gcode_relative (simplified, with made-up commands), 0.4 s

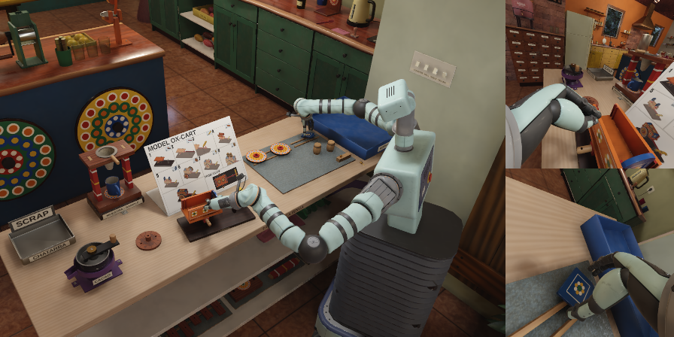R 593 -435 840, -16 7 -98, 3 -100 -8, 70, tips 12 -2 104, 18 81 105, 4 80 105. L 642 436 974, 74 -35 -57, -43 -90 0, 0, tips 11 -38 103, 20 -40 105, 3 -43 105. Base. Camera -72 1488 2088, 36 -71 -60, -88 -48 4

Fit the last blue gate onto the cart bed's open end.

T1 G91 G1 X-1.9 Y0.2 Z-15.1
